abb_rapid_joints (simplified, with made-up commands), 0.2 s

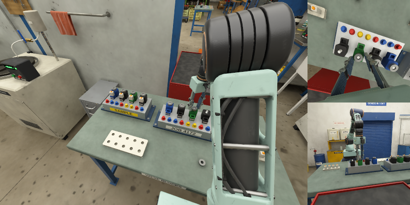R joints -33 30 -32 95 18 61 143, 530 79 146, 0 0 -100, -53 85 0, 41. Torso joints 399. Base. Head 17 44. Camera -1 159 640, 69 21 -69, 29 -96 0
MoveAbsJ [-32.9,29.9,-32.2,94.9,17.6,60.6,143.1], v10, fine, tool0;
g_MoveTo 41.2;
Set_torso [398.9];
Set_base [0.0,0.0,0.0];
Set_head [16.7,43.7];

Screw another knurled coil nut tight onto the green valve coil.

MoveAbsJ [-29.7,28.9,-27.7,95.1,14.8,59.9,125.2], v100, fine, tool0;
g_MoveTo 41.8;
Set_base [-0.1,0.0,0.0];
